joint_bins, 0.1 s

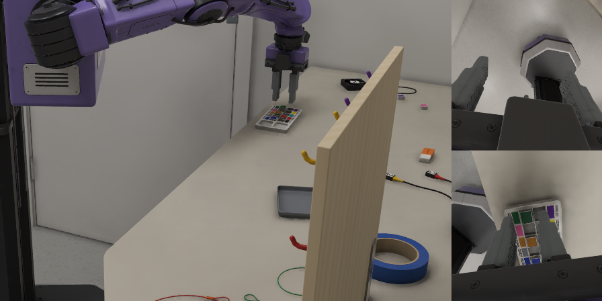R joints 106 -18 52 44 106 89 -41, 561 102 42, 0 0 -100, 91 -42 0, 30. L joints 170 -19 -16 113 44 -75 -3, 439 277 201, 0 0 -100, 0 -100 0, 94. Torso joints 650. Base. Camera 241 -1575 598, 10 92 -38, 99 -9 4

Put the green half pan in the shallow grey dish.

126 128 128 128 127 127 129 81 128 128 128 128 128 128 128 255 128 128 128 128
